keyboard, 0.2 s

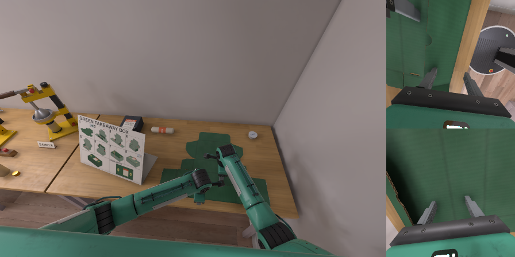R 157 838 423, 1 100 0, 10 0 100, 72. L 31 812 293, 0 100 9, -9 9 -99, 68. Base. Camera 1733, 0 74 68, 100 0 0

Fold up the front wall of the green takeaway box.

L> f1 w1 k1 z4
